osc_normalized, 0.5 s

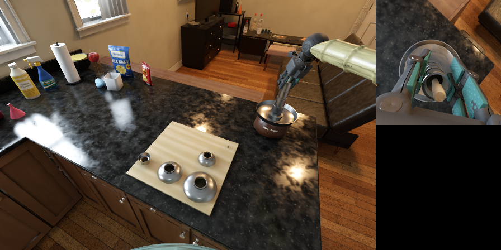R 1052 -191 289, 37 11 -92, 30 -95 0, 37. Base. Head 18 42. Camera 130 25 740, 70 23 -67, 31 -95 0

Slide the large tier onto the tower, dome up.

[0.000, 0.000, 0.000, 0.002, -0.008, -0.004, -0.14, 0.000, 0.000, 0.000, 0.000, 0.000]
